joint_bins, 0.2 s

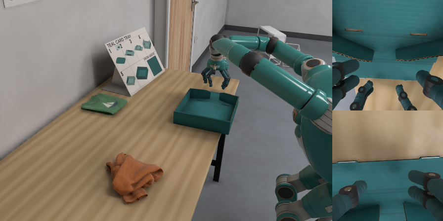R joints 102 82 -59 95 103 -90 -139, 546 -291 853, 0 17 -99, -100 4 1, 53, tips 0 -36 145, 12 34 147, -12 34 147. L joints 146 16 -99 49 -49 74 57, 551 -187 912, 0 -26 -97, 100 -3 0, 73, tips 0 46 146, 12 -44 146, -12 -45 146. Torso joints 322. Base. Camera 383 1286 1548, 24 -84 -48, -96 -29 3

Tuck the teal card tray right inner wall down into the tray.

128 128 128 128 128 128 128 144 128 116 131 128 139 130 128 139 130 128 128 128 128 128 128 128 149 128 128 128 128 128 128 128 128 128 128 128 128 128
